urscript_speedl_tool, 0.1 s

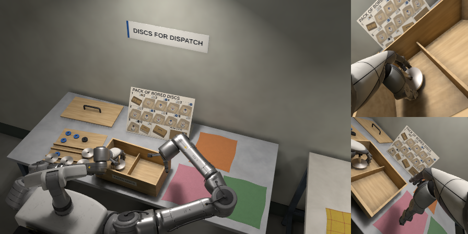R -22 1307 1075, 0 100 0, 3 0 100, 104, tips 9 -10 133, 25 112 135, 6 113 135, -11 113 131. L -302 1504 1210, 1 100 3, -40 4 -92, 67, tips 12 -9 134, 26 -92 135, 7 -92 135, -11 -47 60. Base. Camera 1539, 1 68 73, 100 -2 0

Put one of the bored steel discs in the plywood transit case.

speedl(in_tool([0.000, 0.000, 0.000, 0.00, 0.00, 0.00]), a=5) # right
rq_move(0) # right
set_thumb([0.000, 0.000, 0.000]) # right
set_index([0.000, 0.000, 0.000]) # right
set_middle([0.000, 0.000, 0.000]) # right
set_ring([0.000, 0.000, 0.000]) # right
speedl(in_tool([-0.003, 0.004, 0.008, 0.00, 0.00, 0.00]), a=5) # left
rq_move(125) # left
set_thumb([0.000, 0.000, 0.000]) # left
set_index([0.000, 0.000, 0.000]) # left
set_middle([0.000, 0.000, 0.000]) # left
set_ring([0.000, 0.000, 0.000]) # left
set_base([0.000, 0.000, 0.00])
